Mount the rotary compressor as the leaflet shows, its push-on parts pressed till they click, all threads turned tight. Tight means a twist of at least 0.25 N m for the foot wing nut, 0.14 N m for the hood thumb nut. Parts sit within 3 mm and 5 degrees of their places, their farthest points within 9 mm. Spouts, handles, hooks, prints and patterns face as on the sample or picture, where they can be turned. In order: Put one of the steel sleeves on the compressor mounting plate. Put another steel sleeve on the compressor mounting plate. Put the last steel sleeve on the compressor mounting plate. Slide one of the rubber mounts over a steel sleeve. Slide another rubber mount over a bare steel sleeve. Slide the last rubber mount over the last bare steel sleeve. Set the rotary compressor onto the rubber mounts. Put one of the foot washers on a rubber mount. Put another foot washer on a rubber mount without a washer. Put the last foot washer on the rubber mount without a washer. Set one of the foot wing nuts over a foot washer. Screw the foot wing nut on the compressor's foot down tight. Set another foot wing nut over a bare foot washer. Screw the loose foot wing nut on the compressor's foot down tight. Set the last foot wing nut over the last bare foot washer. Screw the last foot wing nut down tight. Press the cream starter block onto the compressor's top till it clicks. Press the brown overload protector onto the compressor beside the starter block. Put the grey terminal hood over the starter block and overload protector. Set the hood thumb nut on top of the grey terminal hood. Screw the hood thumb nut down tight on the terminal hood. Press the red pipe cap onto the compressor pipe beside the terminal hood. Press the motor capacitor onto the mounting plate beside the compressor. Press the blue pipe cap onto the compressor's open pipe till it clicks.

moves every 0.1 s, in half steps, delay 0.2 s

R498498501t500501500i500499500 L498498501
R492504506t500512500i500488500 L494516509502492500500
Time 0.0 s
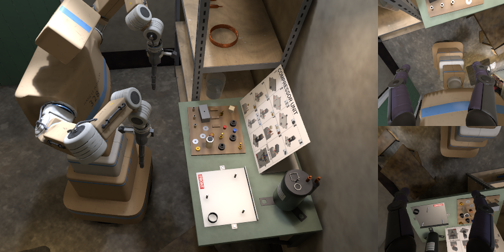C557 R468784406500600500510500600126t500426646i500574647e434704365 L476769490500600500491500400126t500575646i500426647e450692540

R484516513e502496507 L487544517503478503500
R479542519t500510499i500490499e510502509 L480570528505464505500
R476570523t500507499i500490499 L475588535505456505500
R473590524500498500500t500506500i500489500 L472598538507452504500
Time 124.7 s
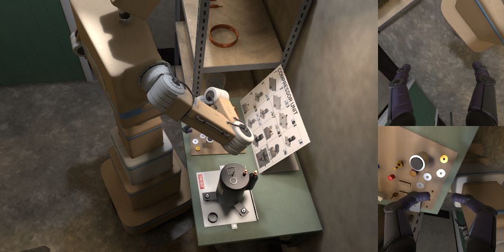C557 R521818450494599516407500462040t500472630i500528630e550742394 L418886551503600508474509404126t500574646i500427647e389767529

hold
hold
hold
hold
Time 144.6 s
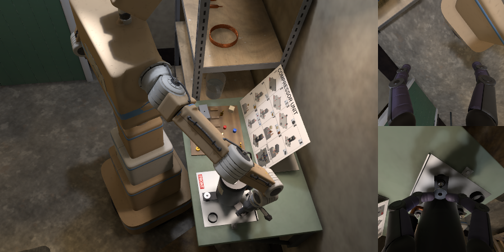C557 R571829363489598514421500439020t500480630i500516630e540719358 L419885550503600509474509404126t500574646i500427647e390767529

hold
hold
R498496501
R495496503
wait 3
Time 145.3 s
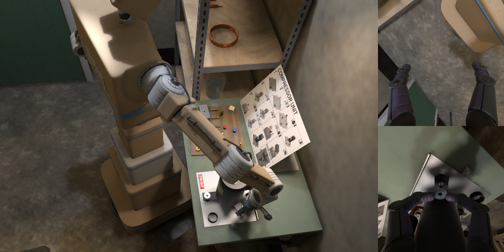C557 R570829363489598514421500439020t500480630i500516630e540718357 L419885550503600509474509404126t500574646i500427647e390767529

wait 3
R498512500
R496526499
R496524499
R498516501
R496510501
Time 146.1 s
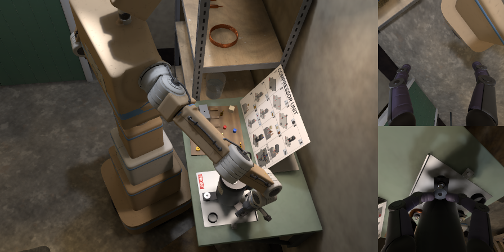C557 R570833363489598514421500439020t500480630i500516630e541721359 L419885550503600509474509404126t500574646i500427647e390767529

R498506501
R498504501
R498504501
R498502500
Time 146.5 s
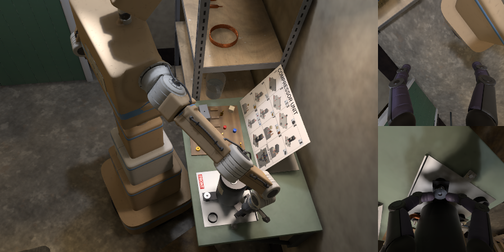C557 R570836363489598514421500439020t500480630i500516630e541723361 L419885550503600509474509404126t500574646i500427647e390767529

hold
hold
hold
R498500501
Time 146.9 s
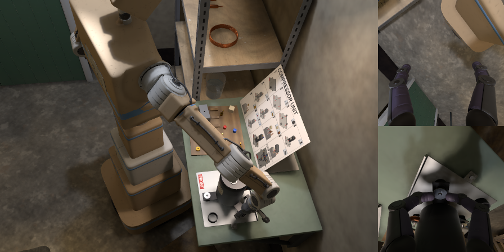C557 R570837363489598514421500439020t500480630i500516630e542724361 L419885550503600509474509404126t500574646i500427647e390767529

R498504501
R498506501
R498504501
hold
hold
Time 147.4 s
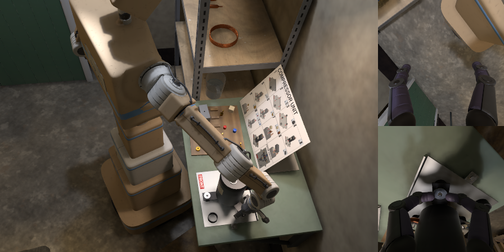C557 R570838363489598514421500439020t500480630i500516630e542725362 L419885550503600509474509404126t500574646i500427647e390767529

hold
R498496500t500502500i500497499
R498494500t500499500i500499500
Rt500498500i500502500
R498492501t500495500i500505500
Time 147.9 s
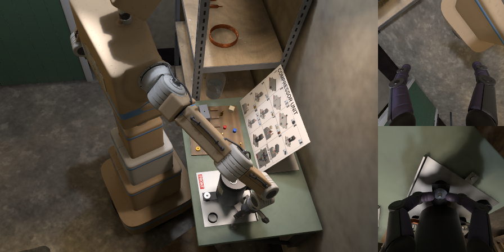C557 R570838363489598514421500439020t500480630i500516631e542725362 L419885550503600509474509404126t500574646i500427647e390767529

R500478502t500491500i500512500
R503462505500496500500t500494500i500510500
R520450518500480498500
R540444531500464498500
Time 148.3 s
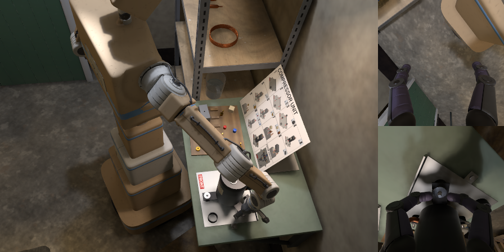C557 R570836363489598514421500439034t500473630i500523631e541722360 L419885550503600509474509404126t500574646i500427647e390767529

R554448549500448498500e543480542
R558454562500438500500
R556460578500432500500
R547468592500430500500
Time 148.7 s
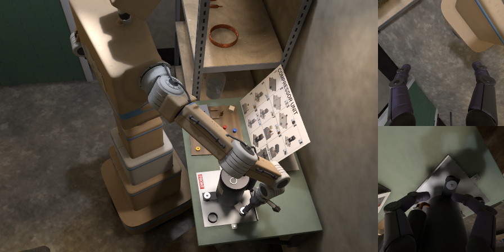C557 R579826371487599511442502419040t500471630i500528631e549718367 L418885550503600509474509404126t500574646i500427647e390767530

R524476599498438500500
R506484607496444501500
R485492608496452501500
R471498606496460501500
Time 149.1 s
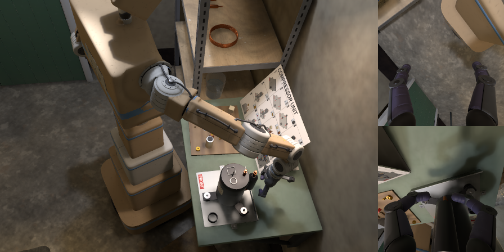C557 R587820393483599502491500400040t500471630i500528631e557715382 L419885550503600509474509404126t500574646i500427647e390767530

R459502605496466501500
R451506601498470501500
R446510600498472501500
R441512594498474501500
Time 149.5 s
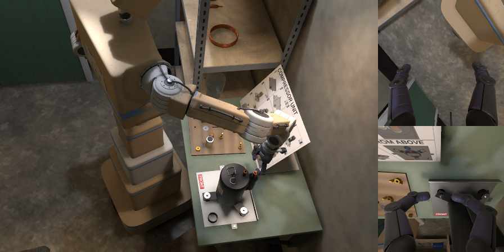C557 R580821415483598494518497402040t500471630i500528631e560715393 L419885550503600509474509404126t500574646i500427647e390767529

R435514591498474501500
R432516588500472500500
R431518584502470500500
R425522582504466501500
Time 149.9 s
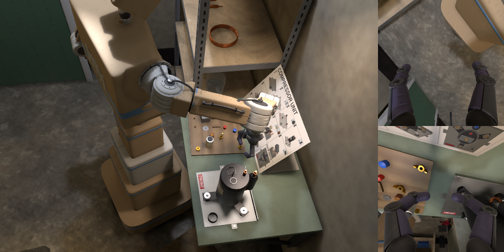C557 R569824432484598489535496406040t500471630i500528631e561719406 L419886550503600508474509404126t500574646i500427647e390767529

R422524577504464501500
R423522573504464499500
R422524571504464501500
R427522566504468501500
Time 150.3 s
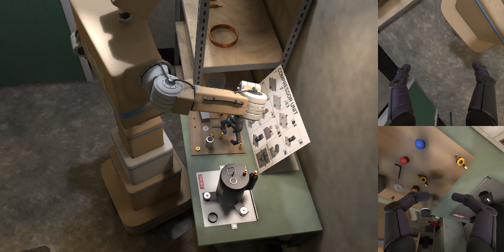C557 R552829451487598488560498420040t500471630i500528631e559724420 L418886550503600508474509404126t500574646i500427647e390767529

R436520558504472501500
R443516552502476500500
R457514541500482500500
R470508529500488500500
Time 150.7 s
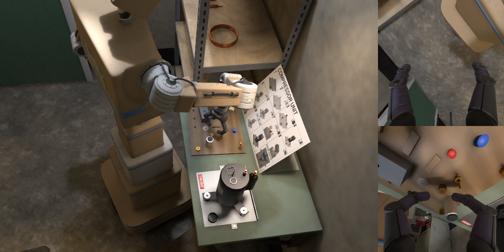C557 R539834463489598487574500433040t500471630i500528631e553729434 L418886551503600508474509404126t500574646i500427647e390767529

R484504514
R495500503
R499498498
hold
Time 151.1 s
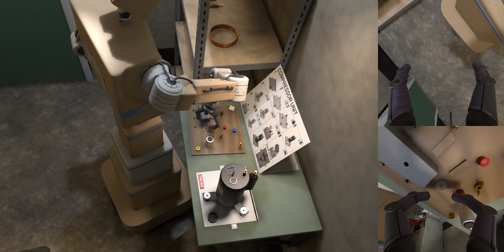C557 R534836468490598486579499439040t500471630i500528631e550731439 L418886551503600508474509404126t500574646i500427647e390767529

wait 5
R500498498
R501498496
R501498496
hold
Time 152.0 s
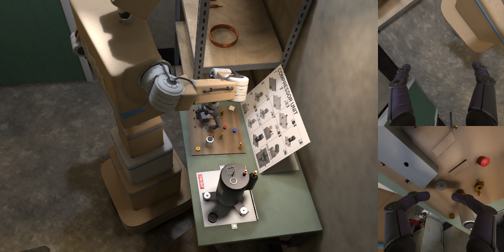C557 R534836468490598486579500439040t500471630i500528631e550731439 L418886551503600508474509404126t500574646i500427647e390767529

hold
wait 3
R497510497
R495522495502500500500
R497530495
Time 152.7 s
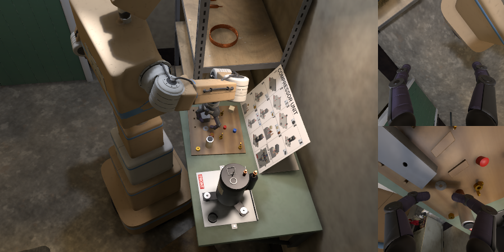C557 R534836468490598486579500439040t500471630i500528631e550731439 L418886551503600508474509404126t500574646i500427647e390767529

R499530496
R498524500
R498516500
R499508498
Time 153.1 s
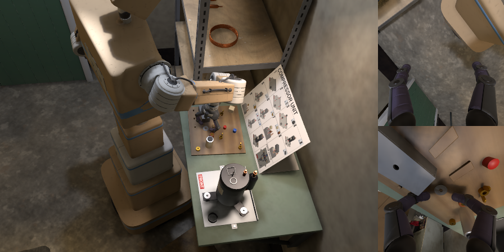C557 R534842468489598486579500439040t500471630i500528631e547735440 L418886551503600508474509404126t500574646i500427647e390767529

hold
R499500498
hold
Rt500506500i500495501
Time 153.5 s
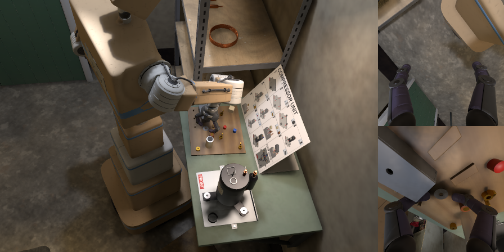C557 R534844468489599487579500439040t500472630i500528630e547736440 L418886551503600508474509404126t500574646i500427647e390767529

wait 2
Rt500502500i500495500
Ri500495500
Rt500502500i500495500
Rt500502500i500495500
